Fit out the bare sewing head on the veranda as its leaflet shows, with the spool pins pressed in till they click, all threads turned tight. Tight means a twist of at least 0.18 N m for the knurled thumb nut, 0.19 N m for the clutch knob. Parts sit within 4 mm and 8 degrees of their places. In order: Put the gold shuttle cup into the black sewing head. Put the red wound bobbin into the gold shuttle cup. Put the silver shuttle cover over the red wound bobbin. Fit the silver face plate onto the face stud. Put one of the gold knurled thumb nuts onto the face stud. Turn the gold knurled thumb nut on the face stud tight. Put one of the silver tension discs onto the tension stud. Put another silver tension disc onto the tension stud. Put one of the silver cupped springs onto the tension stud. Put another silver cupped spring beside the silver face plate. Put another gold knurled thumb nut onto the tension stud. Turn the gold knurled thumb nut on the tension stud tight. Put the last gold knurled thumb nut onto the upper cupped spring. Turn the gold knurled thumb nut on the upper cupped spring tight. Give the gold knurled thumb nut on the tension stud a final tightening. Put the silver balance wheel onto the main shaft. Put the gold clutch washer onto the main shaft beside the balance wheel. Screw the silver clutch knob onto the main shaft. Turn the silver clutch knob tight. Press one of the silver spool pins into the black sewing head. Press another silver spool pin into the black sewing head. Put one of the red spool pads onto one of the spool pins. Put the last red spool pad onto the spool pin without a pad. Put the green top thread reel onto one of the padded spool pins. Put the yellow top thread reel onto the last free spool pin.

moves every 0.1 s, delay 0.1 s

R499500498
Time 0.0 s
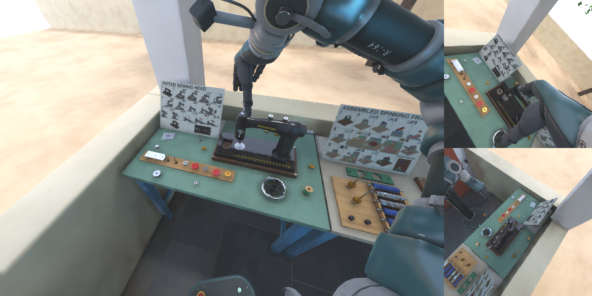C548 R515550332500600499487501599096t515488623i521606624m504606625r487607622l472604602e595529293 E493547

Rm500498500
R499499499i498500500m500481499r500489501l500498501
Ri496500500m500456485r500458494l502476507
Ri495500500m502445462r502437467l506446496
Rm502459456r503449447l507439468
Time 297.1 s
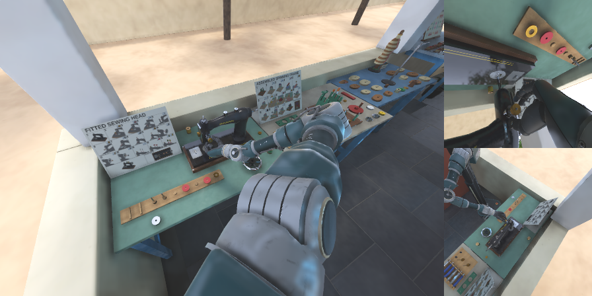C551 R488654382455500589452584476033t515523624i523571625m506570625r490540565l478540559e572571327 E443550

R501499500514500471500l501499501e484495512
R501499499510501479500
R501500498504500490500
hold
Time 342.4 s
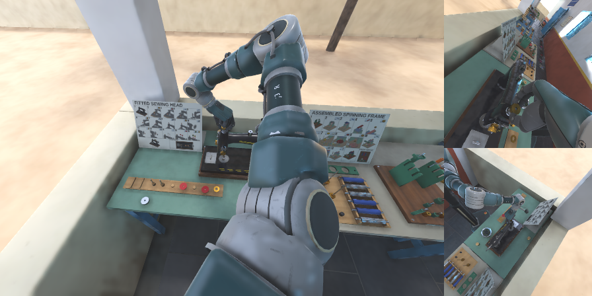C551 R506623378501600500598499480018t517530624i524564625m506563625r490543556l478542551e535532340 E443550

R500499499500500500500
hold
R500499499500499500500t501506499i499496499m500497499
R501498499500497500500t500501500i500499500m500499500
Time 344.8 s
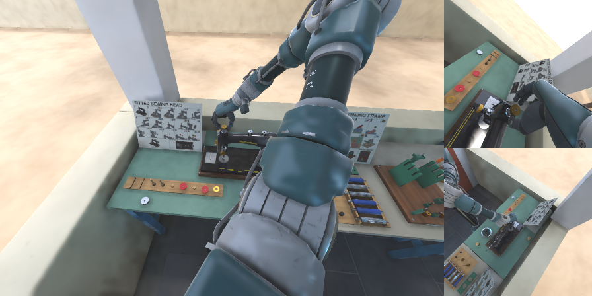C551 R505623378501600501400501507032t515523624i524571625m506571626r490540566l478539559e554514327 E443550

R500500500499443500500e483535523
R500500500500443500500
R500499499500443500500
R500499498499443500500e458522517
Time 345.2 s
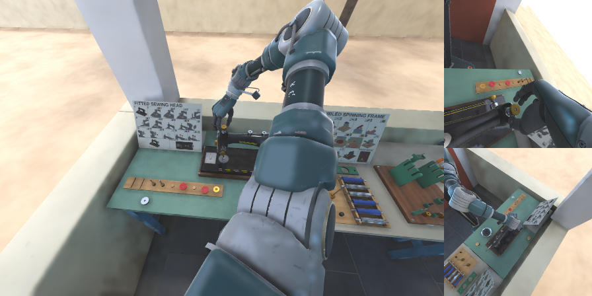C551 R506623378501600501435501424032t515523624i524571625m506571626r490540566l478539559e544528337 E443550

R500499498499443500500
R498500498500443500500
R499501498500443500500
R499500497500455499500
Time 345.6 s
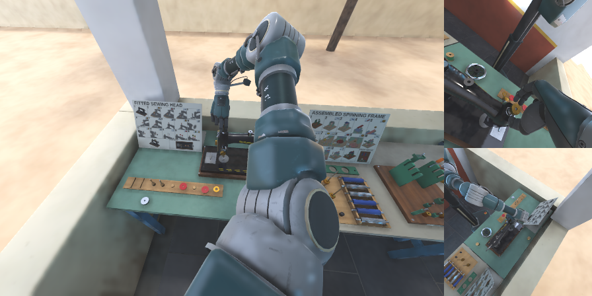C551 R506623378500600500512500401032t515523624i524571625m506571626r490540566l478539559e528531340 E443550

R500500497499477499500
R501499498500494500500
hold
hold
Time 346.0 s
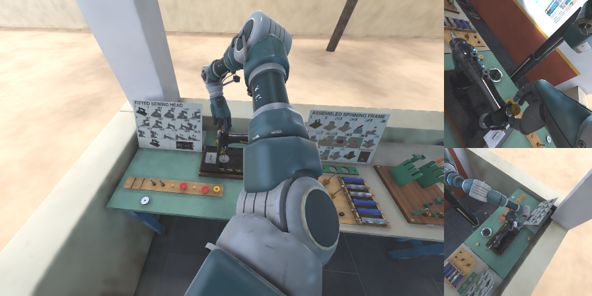C551 R506623378500600500532500405032t515523624i524571625m506571626r490540566l478539559e524530341 E443550

Rt500505500i500496500m500494500
R499500498500503500500
R500500498500515500500t500505500i500496500m500494500
R501500498500531500500t499505500i500495500m500494500
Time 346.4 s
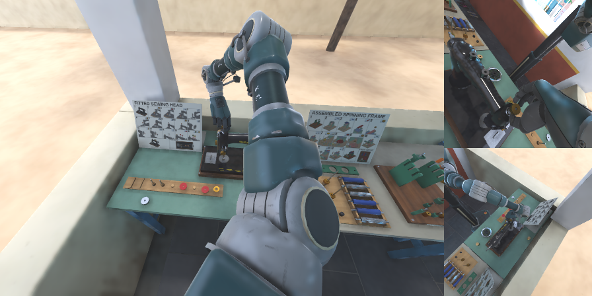C551 R506623378501600500528500404024t516527624i524567625m506566626r490540566l478539559e524530341 E443550

R501499498501545500500t499504500m500494500
R501499498501553500500t500501500i500499500m500499499
R501499497500556501500t502508498i499497499m500496498r500500499l501501499
R501499497500557501500t504517495i499493498m500492496r500500497l501501498e544492488
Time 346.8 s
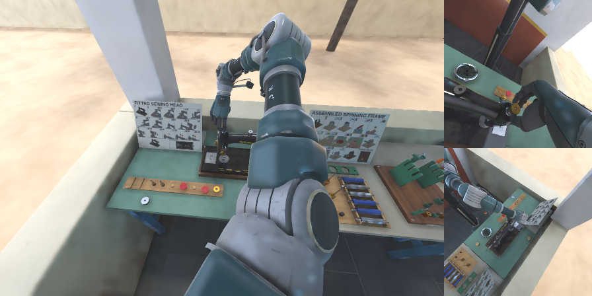C551 R506624378501600500464501407021t514529625i524565626m506563626r490540566l478539559e535531340 E443550

R500498497500558500500t504522492i499491497m499489495l501501497
R499498497500558500500t504520493r500500497e531478482
R499498496501557501500t504521493i498490497m499488495r500500497l501500498
R499498497501557500500m500489496r500500497l500500498
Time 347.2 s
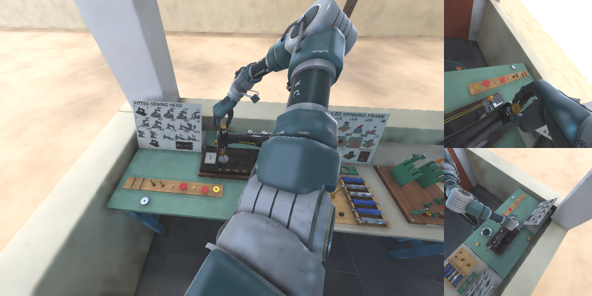C551 R505624378501600499407500463017t515530624i524564625m505562625r490540563l479540556e550525334 E443550

R499498497501558500500r500500497l500500498
R499498498501558500500m500491496r500501497l500500498
R499498498501558500500
R499498498500557500500r500501498l500501498
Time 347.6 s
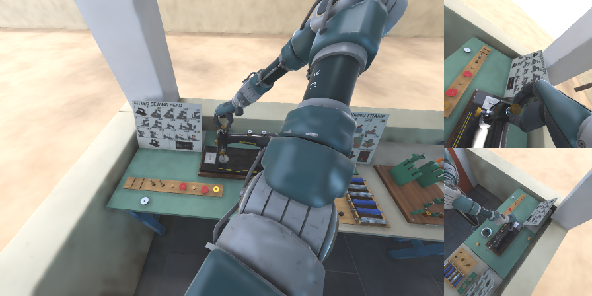C551 R505624378501600499410501543017t515530624i523563625m506561625r490540559l479540554e556514326 E443550

R499498498501557500500
R499498498501557500500
R499498499501558500500t503523492r500501498l500501499
R499498499500558500500e494523516
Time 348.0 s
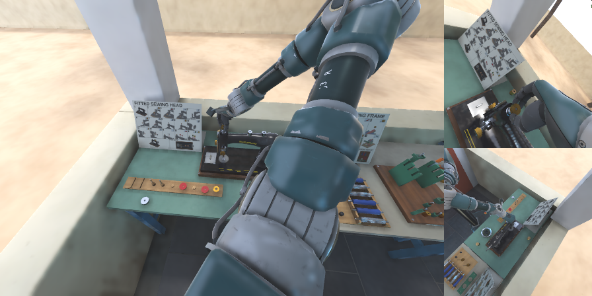C551 R505624378500600499471501596017t515530624i523563625m505561625r490541558l478541552e559513324 E443550

R498498499500557499500
R498498500500556499500m500490496r499502499e489539523
R499498500500554499500e486539522
R500498500501552499500e476525519
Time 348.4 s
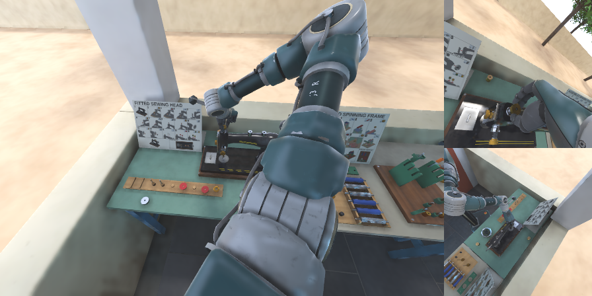C551 R505624378500600499558501582017t514530624i523563625m505562625r490543556l478542551e555529334 E443550

R500498500501553499500
R499498499500555499500
R499498499500557500500
R500498499500557500500
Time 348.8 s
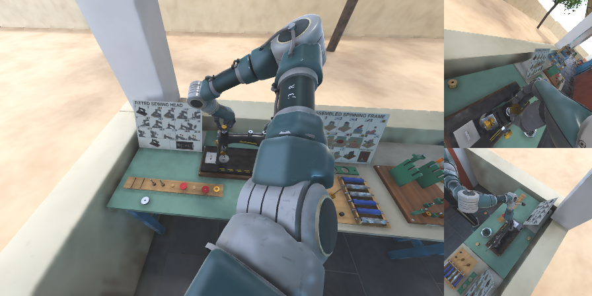C551 R506624378501600499596499527017t514530624i523563625m505562625r489543556l478542551e545531338 E443550

R500498499500541500500
R500498499500518500500t505522492
hold
hold
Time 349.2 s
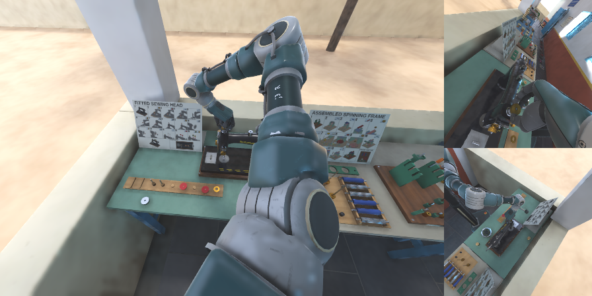C551 R506624378501600499598499480017t515530624i523563625m505562625r489543556l478542551e536533340 E443550

R500498499500498500500t504520493m500491496
R500497499500495500500t501509498i499496499m500496499
R500497499500485500500t499500500i500500499m500501500
R501497499501474500500t499499500i500501500
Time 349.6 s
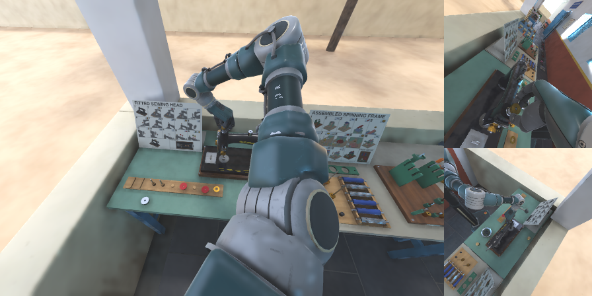C551 R506624378501600499599499489019t515529625i523564625m505562626r489543556l478542551e537532340 E443550

R501497499501460500500t500499500i500501500m500502500
R500498499500450500500t500499499i500502500m500502499
R500499498500448500500t500497499i500504500m500503499e536505491
R500500498500451500500t500494499i500506500m500507499r500498504l500499502e537506489
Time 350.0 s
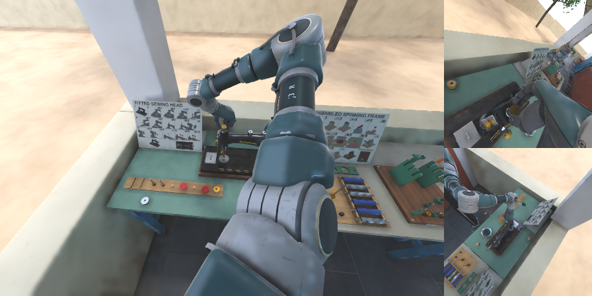C551 R506623378501600499586500552024t515527624i523567625m505565625r489543556l478542551e549532337 E443550

R499500497500453500500t500495500i500504500m501506500r500499503l501498505e527489486
R498500498500453500500t500498500r500498507l500499504e519472483
R499498498500452500500r500500504e513466481
R500499498500448500500r500500502l500500502e512465479
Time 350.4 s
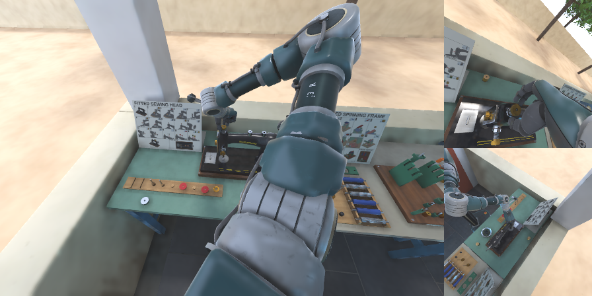C551 R504624378501600499541501591033t515522624i523571625m506571625r490541561l478540555e556527333 E443550

R502499498500445500500r500500502
R502499498500443501500l501500502e506475483
R502499499500443501500r500500502
R502499500500443500500r500500502l501500502
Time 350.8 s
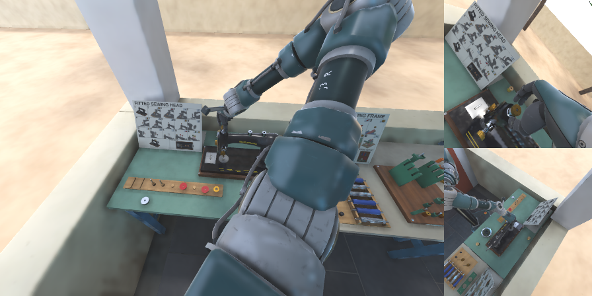C551 R504624378501600499453501588033t515523624i523571625m506571625r490541564l478540558e559513324 E443550

R501499500500443500500
R500498500500443501500r500499501e488507510
R501498500500443501500r500499501l500499501
R502499500500443500500
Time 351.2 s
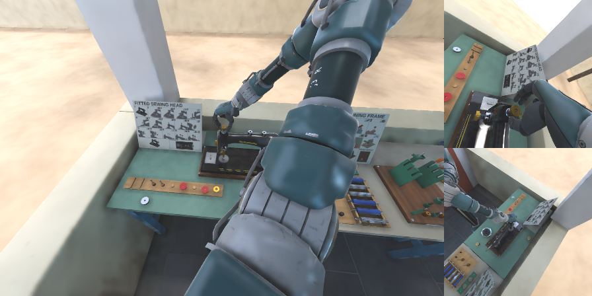C551 R505623378501600500406501535033t515523624i523571625m506571625r490541566l479540559e556511325 E443550

R501500500500443500500
R500500500499443500500
R500499500499443500500e479535523
R500499500499443500500
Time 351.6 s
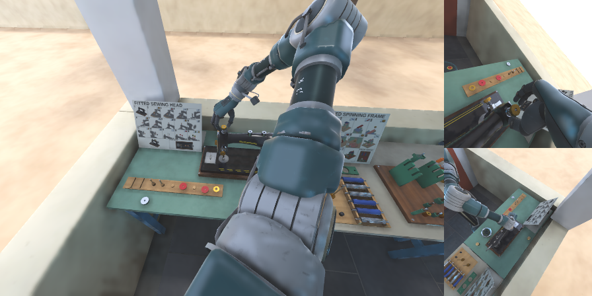C551 R505623378500600500416501446033t515523624i523571625m506571625r490540566l478539560e549525334 E443550

R499499498500443500500
R500500498500443500500
R499499497500443500500
R499500497499443499500
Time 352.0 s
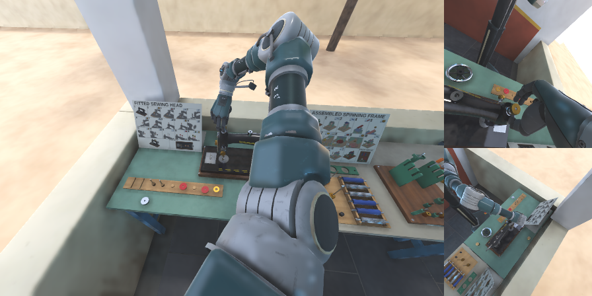C551 R506623378500600501473501404033t515523624i523571625m506571625r490540566l478539560e538531339 E443550

R499501497499448499500
R499501498500468500500
R500499498500488500500
hold
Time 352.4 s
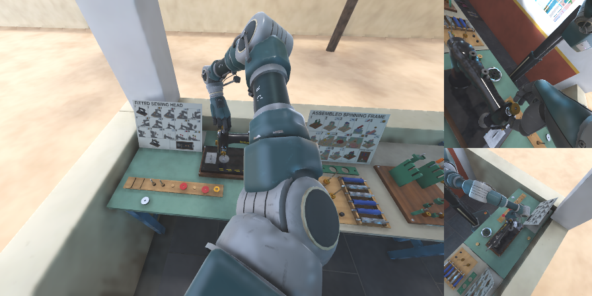C551 R506623378500600500532500405033t515523624i523571625m506571625r490540566l478539560e526531341 E443550

hold
R500500498t500502500i500498500m500497500
R499500498500503500500t500504500i500497500m500495500
R500500498501516500500i500497500
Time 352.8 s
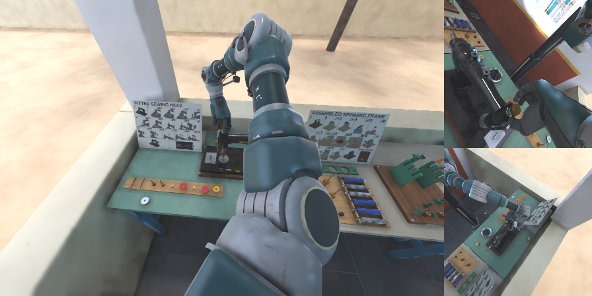C551 R506623378501600499531499405029t515524624i523569625m506569625r490540566l478539560e525531341 E443550

R501499498501531500500i500496500m500495500
R502499498500545500500t500503500m500495500e523505499
R501499498500553501500i500496500m500495500
R501499498501556501500t500503500i500496500m500501500
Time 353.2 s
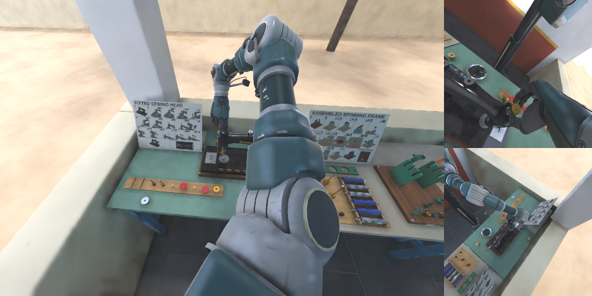C551 R506624378501600500483500401022t515527624i523566625m506564625r490540566l478539560e531532341 E443550

R500499497501557500500t500503500i500501500
R500499497500557500500i500499499m500496498e539486485
R498499497500557501500t501510497i499495498m500490497r500500497l501501498
R499499497501557501500t502518494i499491497m499488496
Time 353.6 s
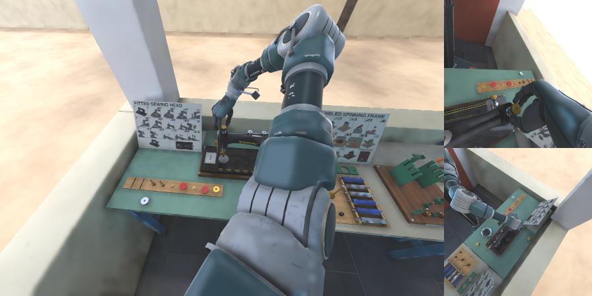C551 R505624378501600499417500445021t514528624i524565625m507564625r490540566l478539560e547528336 E443550

R499499497501557500500t503520493i499491498m499491497r500500497l501500497
R500498497500557500500t504522493r500500497l501500497
R499498498500557500500
R499498498501558500500m500492497r500500497l500500498
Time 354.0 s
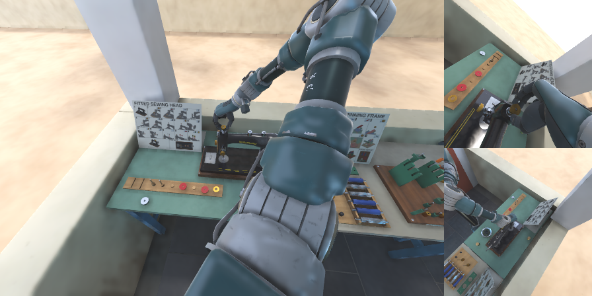C551 R505624378500600499403501524017t513529624i524563625m506561625r490540562l479540556e555516328 E443550

R499498498501558500500r500500497l500500498
R499498498501557500500
R499499498501556499500r500501497l500501498
R499499499501557499500
